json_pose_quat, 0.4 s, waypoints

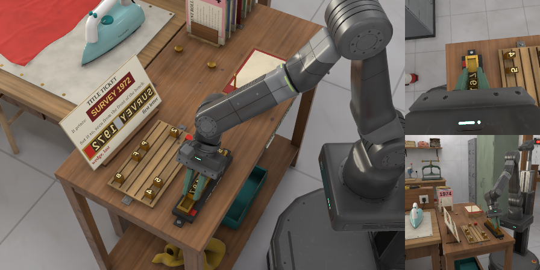R 556 105 56, 27 45 -85, 86 -51 0, 20. Base. Camera 533 725 1124, -1 -60 -80, -100 2 -1
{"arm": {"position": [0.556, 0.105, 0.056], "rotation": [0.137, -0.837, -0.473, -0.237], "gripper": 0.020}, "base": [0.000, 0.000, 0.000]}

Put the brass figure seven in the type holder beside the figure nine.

{"arm": {"position": [0.555, 0.104, 0.056], "rotation": [0.137, -0.837, -0.473, -0.238], "gripper": 0.032}}
